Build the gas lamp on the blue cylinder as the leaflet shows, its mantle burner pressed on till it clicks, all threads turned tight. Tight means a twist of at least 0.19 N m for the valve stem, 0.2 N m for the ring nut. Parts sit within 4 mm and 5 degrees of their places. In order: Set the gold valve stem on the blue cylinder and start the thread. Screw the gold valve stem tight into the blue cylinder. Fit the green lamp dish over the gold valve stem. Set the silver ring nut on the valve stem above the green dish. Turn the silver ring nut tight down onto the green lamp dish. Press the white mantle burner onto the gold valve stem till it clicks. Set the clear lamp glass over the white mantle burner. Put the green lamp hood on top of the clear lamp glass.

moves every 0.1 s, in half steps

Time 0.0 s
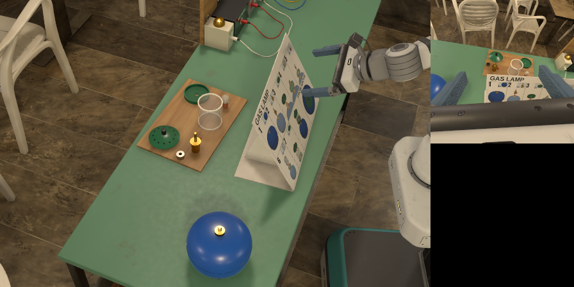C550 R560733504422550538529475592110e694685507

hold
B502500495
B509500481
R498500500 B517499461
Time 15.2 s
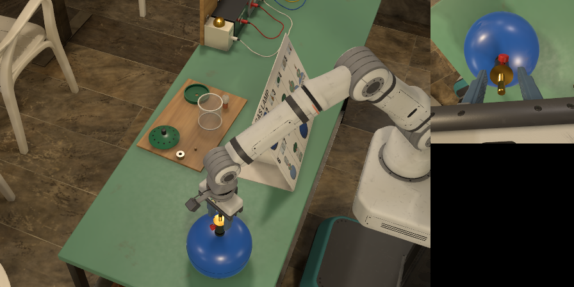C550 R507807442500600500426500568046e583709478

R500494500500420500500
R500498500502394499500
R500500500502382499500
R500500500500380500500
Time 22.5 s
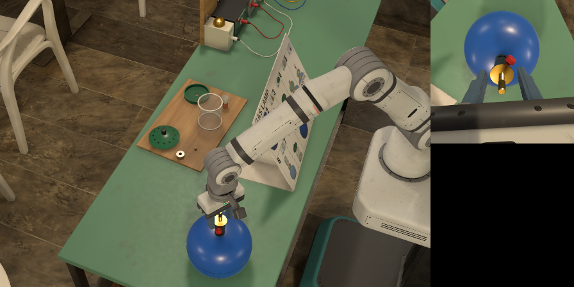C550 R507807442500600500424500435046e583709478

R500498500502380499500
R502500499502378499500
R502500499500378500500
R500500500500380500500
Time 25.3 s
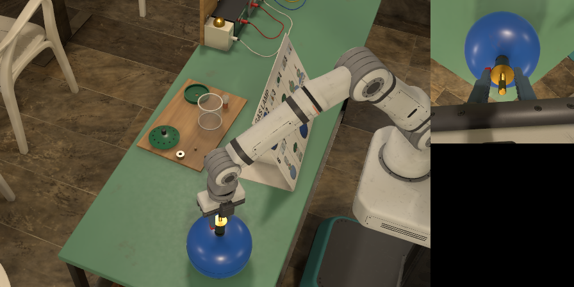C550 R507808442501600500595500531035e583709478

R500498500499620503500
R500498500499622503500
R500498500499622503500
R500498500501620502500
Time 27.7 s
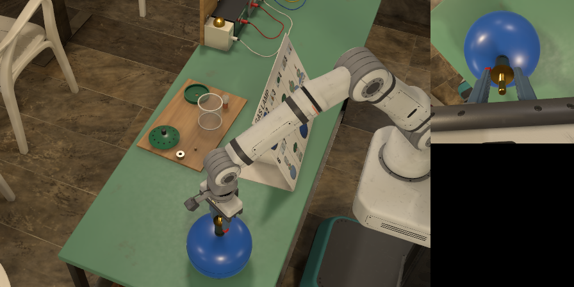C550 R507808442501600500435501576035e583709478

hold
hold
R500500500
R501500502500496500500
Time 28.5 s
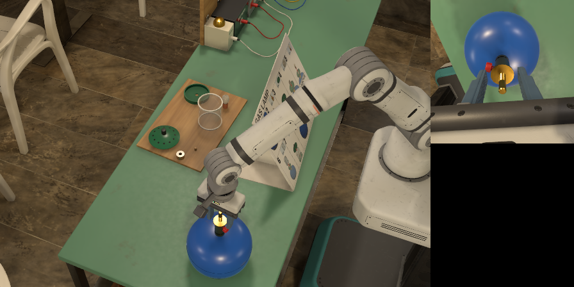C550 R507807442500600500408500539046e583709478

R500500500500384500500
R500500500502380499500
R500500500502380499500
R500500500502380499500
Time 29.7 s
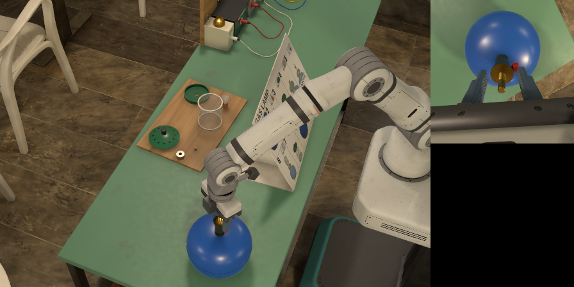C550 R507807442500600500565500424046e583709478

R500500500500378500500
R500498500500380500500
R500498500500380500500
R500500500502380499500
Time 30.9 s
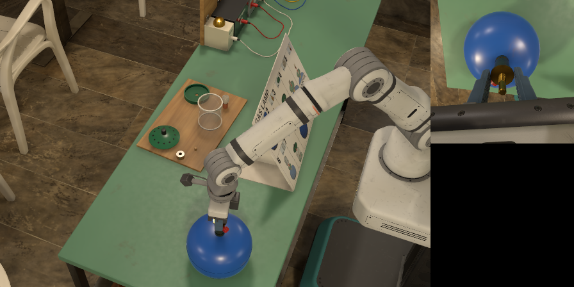C550 R507808442500600500515500599036e583709478

hold
R500498500500502500500
R500500500498522501500
R500500500498550501490
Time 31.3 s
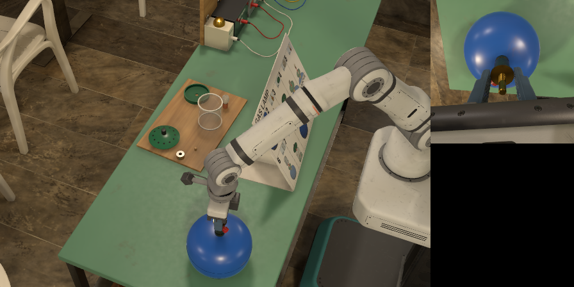C550 R507808442500600500525500597035e583709478

R500500500498580501500
R500500500498604501500
R499500498498618501500
R499500498498622501500
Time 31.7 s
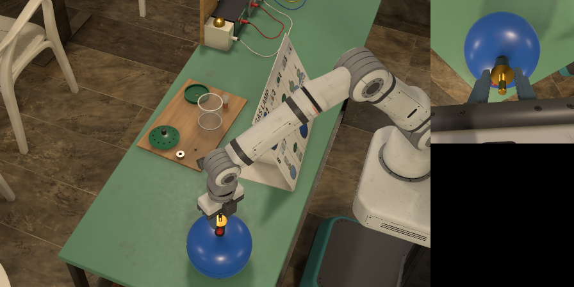C550 R507808442501600500586499551035e583709478

R499500498499620503500
R499500498499620503500
R499500498499620503500
R499500498499622503500
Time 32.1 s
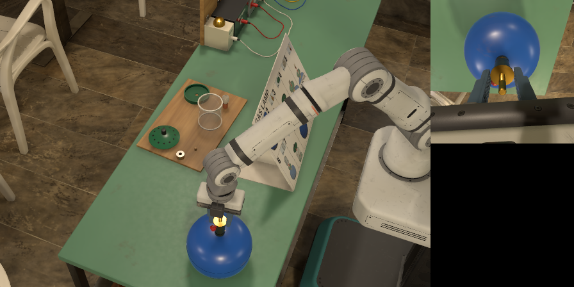C550 R507808442501600500594499465035e583709478

R499500498500622504500
R499500498500620504500
R499500498499620503500
R499500498501622502500
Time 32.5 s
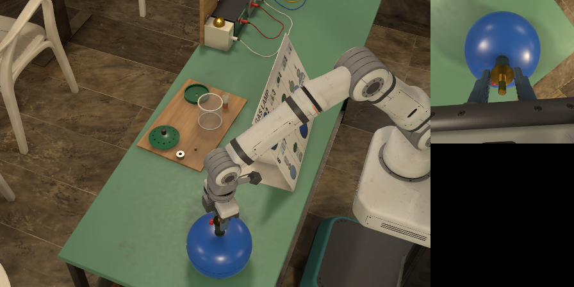C550 R507808442500600500531500405035e583709478

R499500498501622502500
R499500498501620502500
R499500498501620502500
R500500500501620502500
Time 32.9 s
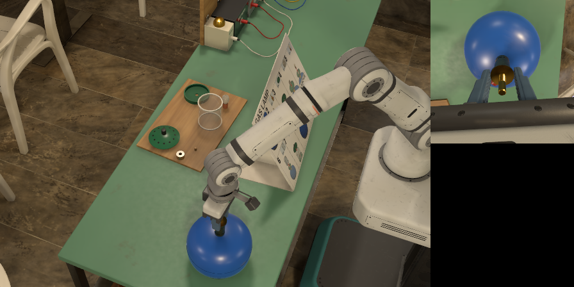C550 R507808442500600500445500417035e583709478

R500500500500620500500
R500500500500622500500
R500500500498622501500
R500500500499620503500
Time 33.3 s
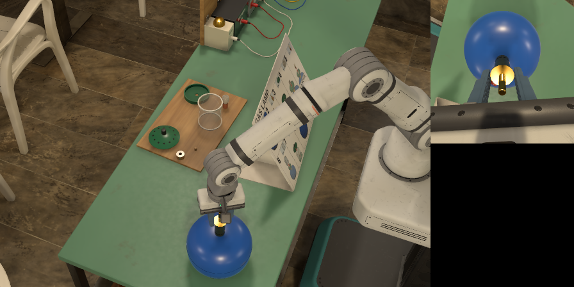C550 R507808442501600500400501491035e583709478

R500498500501620502500
R500498500501620502500
R500498500499602503500
R500498500499578503500
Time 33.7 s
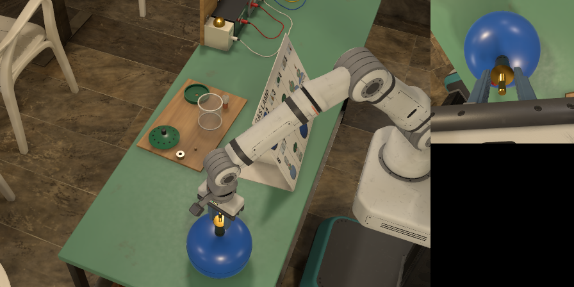C550 R507808442501600500424501565035e583709478

R500498500501546502500
R500498500501518502500
hold
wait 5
R500496500501500502511
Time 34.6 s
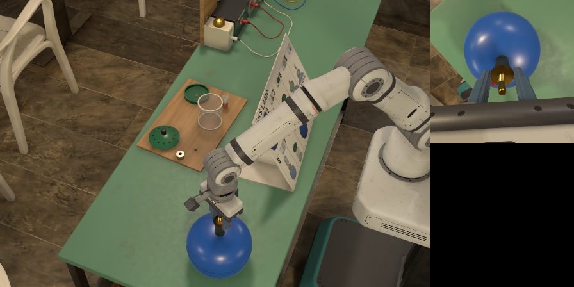C550 R507808442500600499434501575035e583709478

hold
hold
hold
R500500500502490499500
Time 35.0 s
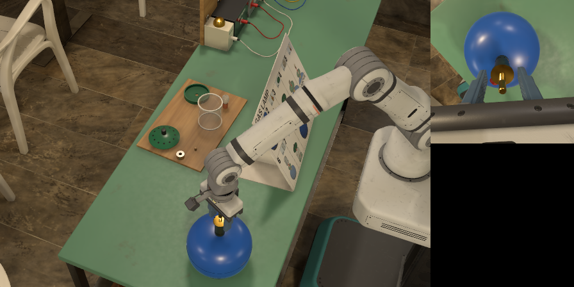C550 R507808442500600500434500575046e583709478

R500498500502466499500
R500496500500436500500
R502496499500406500500
R501498502500388500500
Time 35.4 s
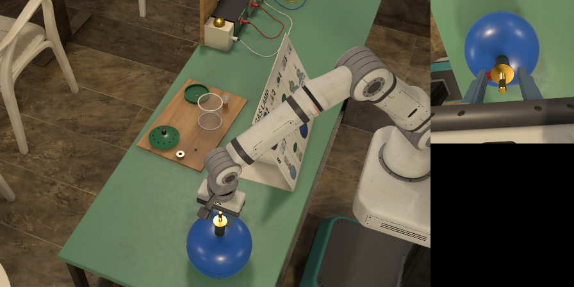C550 R507807442500600500404500529046e583709478

R500500500502380499500
R500500500502380499500
R500500500502380499500
R500500500499380498500
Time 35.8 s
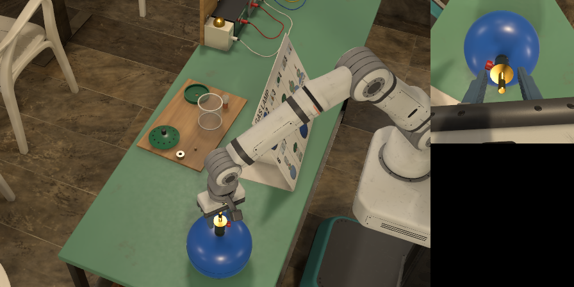C550 R507807442500600500417500444046e583709478

R500500500499380498500
R500500500502378499500
R502500499502378499500
R502500499500380500500
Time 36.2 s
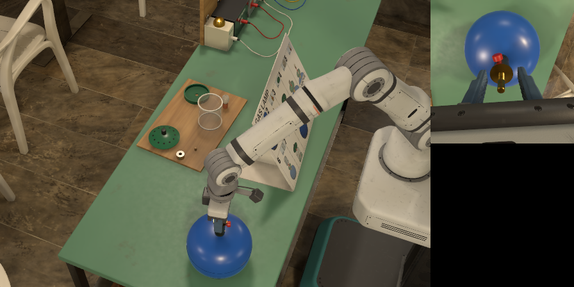C550 R507807442500600500493500400046e583709478

R501500502500380500500
R499498503502380499500
R500498500502380499500
R499500498500380500500
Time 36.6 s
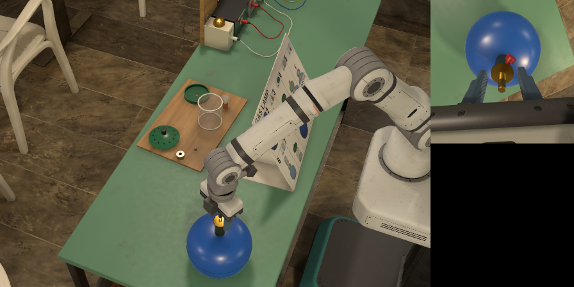C550 R507807442500600500573500432046e583709478

R500500500500378500500
R500500500502378499500
R500500500502380499500
R500500500500380500500
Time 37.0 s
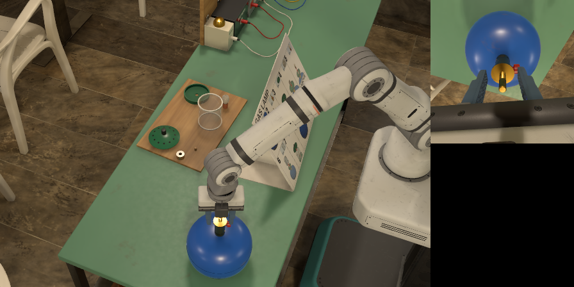C550 R507807442500600500599500515046e583709478

R501498502500380500500
R500500500502380499500
R502502499502378499500
R502504499500388500500
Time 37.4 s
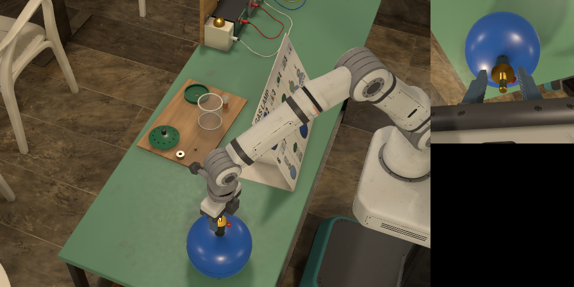C550 R507808442500600500550500586046e583709478

R500502500500410500500
R500500500500438500482
R500500500500468500500
hold
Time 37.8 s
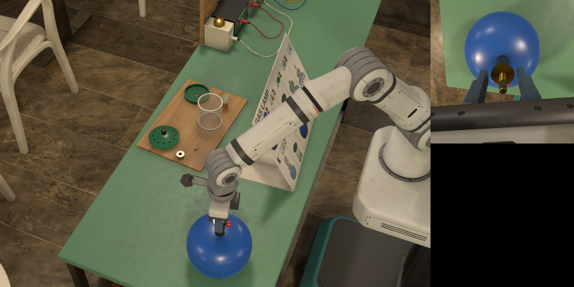C550 R507808442500600500514500599039e583709478

hold
hold
hold
R499500498500518500500
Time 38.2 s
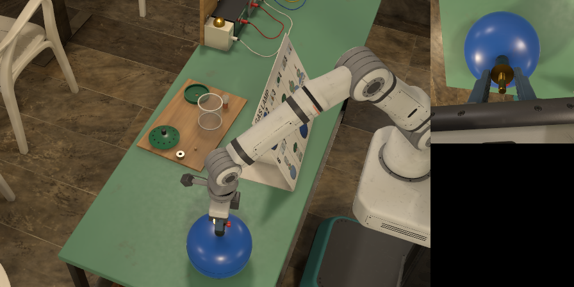C550 R507808442500600500514500599035e583709478

R499500498500560500490
R499500498500596500500
R499500498498614501500
R499500498498620501500
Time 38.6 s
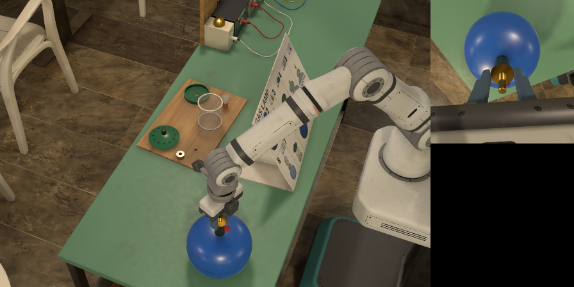C550 R507808442500600500576500565035e583709478

R499500498498622501500
R500500500499622503500
R500500500499620503500
R500500500499620503500
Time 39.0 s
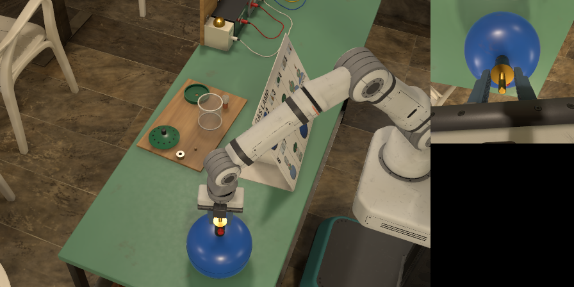C550 R507808442501600500598499481035e583709478

R500500500499622503500
R500500500499622503500
R500500500499620503500
R500500500501620502500
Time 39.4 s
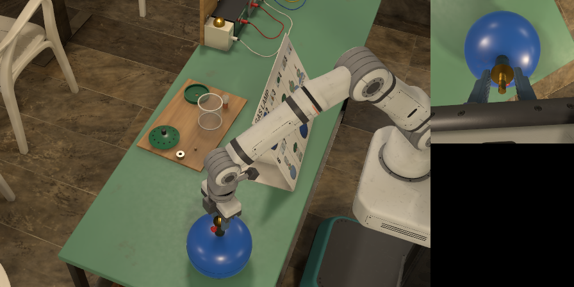C550 R507808442500600500546499411035e583709478

R500500500501620502500
R500500500501622502500
R500500500501622502500
R500500500500620500500
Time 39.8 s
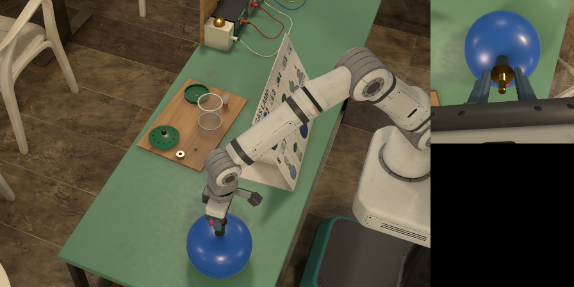C550 R507808442500600500459500409035e583709478

R500500500500620500500
R500500500500622500500
R500500500500622500500
R499500498500618500500
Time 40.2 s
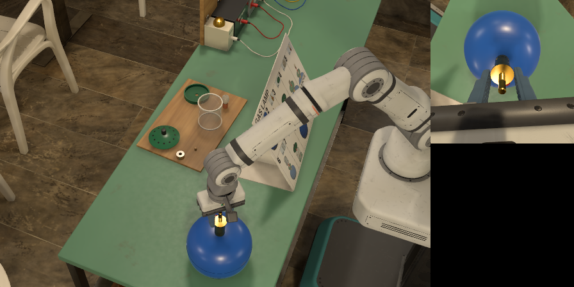C550 R507808442501600500403501475035e583709478

R499500498499614503500
R499500498499604503500
R499500498499584503500
R499500498499562503500
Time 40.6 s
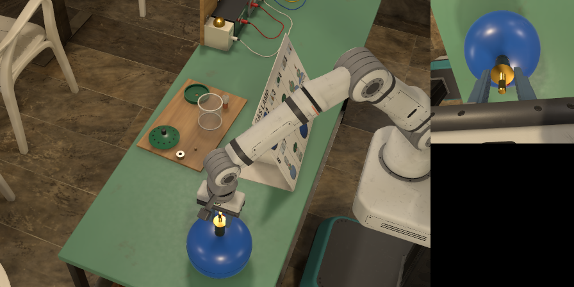C550 R507808442501600500409501542035e583709478

R499500498501544502500
R499500498501528502500
R499500498499514503500
hold
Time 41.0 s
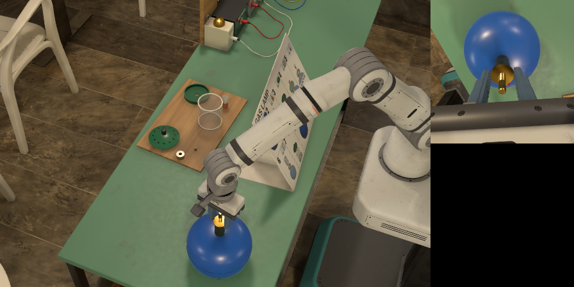C550 R507808442500600500418500557035e583709478

hold
R499500498500502500511
hold
hold
hold
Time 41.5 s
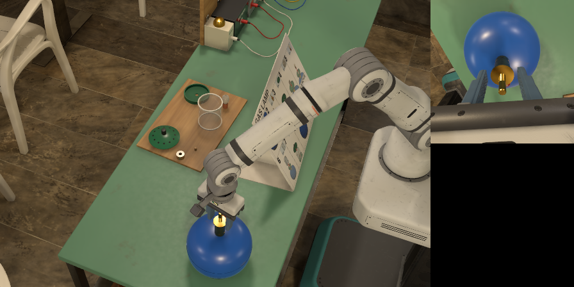C550 R507808442500600500418500558046e583709478

hold
hold
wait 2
R501478502500500500540
R501456502500500500540
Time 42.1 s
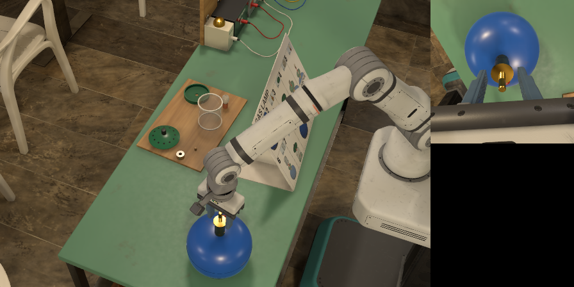C550 R507805442500600500418500558047e583709478

R499438505500500500540
R495432515500502500540
R489440541498506501540
R483452570498508504540
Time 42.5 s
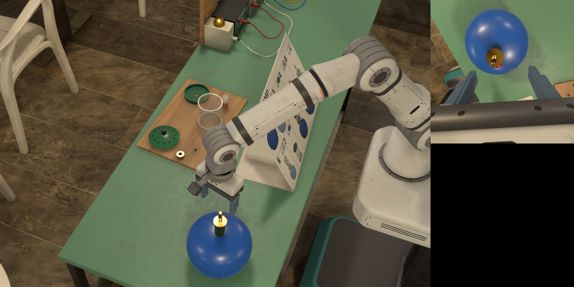C550 R505792448500600499420500560083e587705482

R478470591496506505532
R477484601494506506500
R479496604491504505500
R480500606492504507500
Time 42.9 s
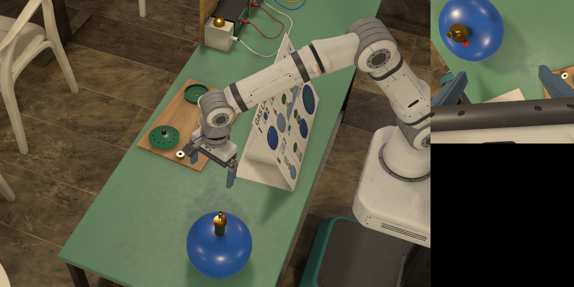C550 R501789470495600493422501563110e589701493

R482506605492504507500
R486508605492504507500
R487512606492504507500
R486514605493506508500
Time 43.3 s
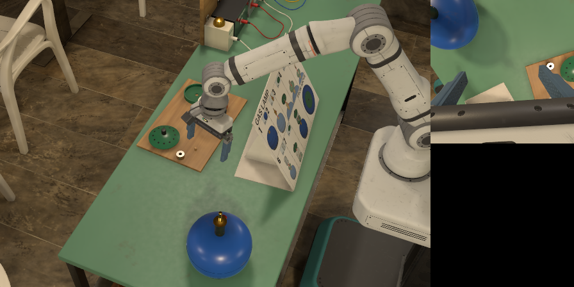C550 R497791493490599488424500565110e589699503

R488516604493506508500
R491518604492504507500
R494520605492504507500
R494522605492504507500
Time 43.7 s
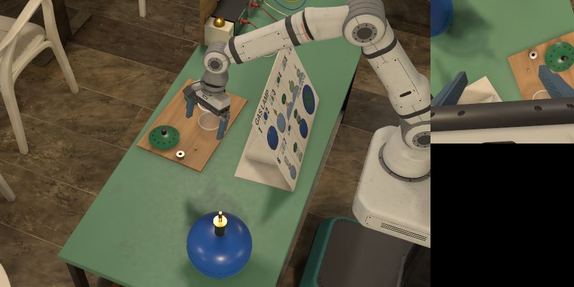C550 R495796515484597482427500568110e589700514

R495522604493504508500
R495522604493504508500
R497524603492502507500
R499526602492502507500
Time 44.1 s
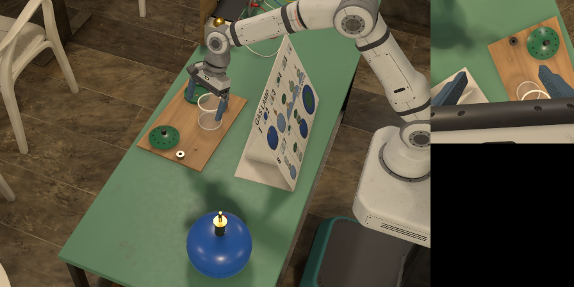C550 R494801538478595477428501569110e587703525

R499526602493504508500
R502528603493504508500
R502530603493502508500
R501532601493500508500
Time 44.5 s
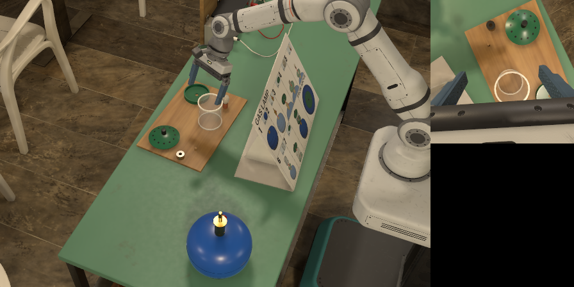C550 R494807560472592472429500571110e584709538

R502532600492500507500
R504534599492502507500
R504538599493502508500
R503542597493500508500
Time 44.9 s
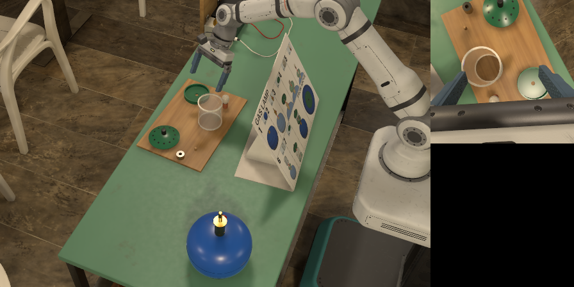C550 R494815582466588467430500571110e582719552

R501546594493498508500
R499552591492498507500
R497556578496502505500
R492556562498504504500
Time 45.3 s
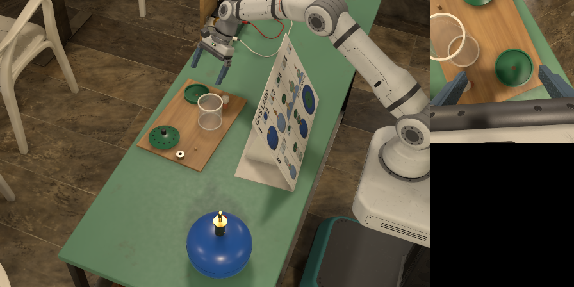C550 R494826600463585463430500571110e580735566

R490546538
R489536518
R492518507
hold
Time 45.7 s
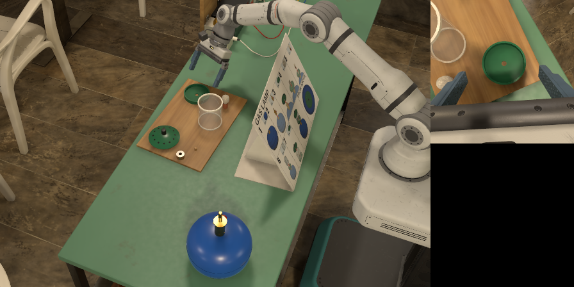C550 R492833604462585463430500571110e577744570

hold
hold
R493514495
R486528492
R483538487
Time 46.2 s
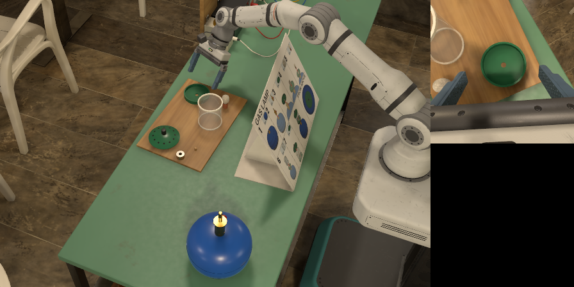C550 R490836603462585463430500571110e576746570

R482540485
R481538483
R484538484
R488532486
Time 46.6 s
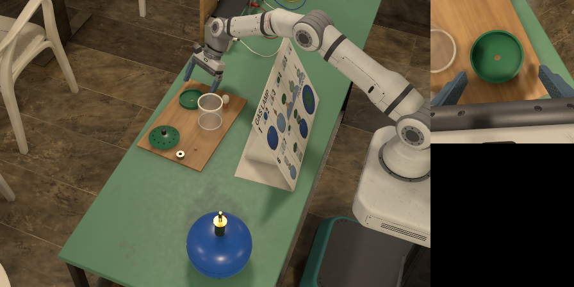C550 R486844600462585463430500571110e573752569

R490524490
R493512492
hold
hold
